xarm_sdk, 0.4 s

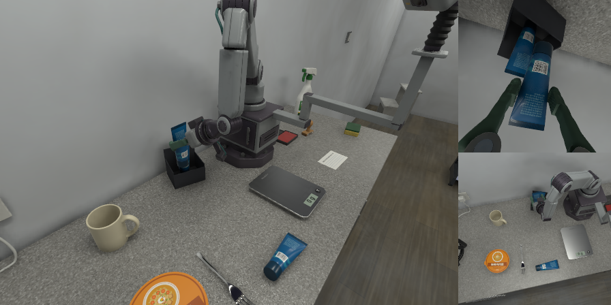R 309 -23 180, 3 -84 -54, 100 4 0, 49. Camera 682 477 539, -64 -54 -54, -65 76 2
arm.set_servo_cartesian([309.5, -22.7, 180.5, -179.7, 57.1, 92.4])
arm.set_gripper_position(415)

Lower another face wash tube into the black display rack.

arm.set_servo_cartesian([308.8, -44.2, 149.3, -179.6, 57.6, 94.9])
arm.set_gripper_position(331)
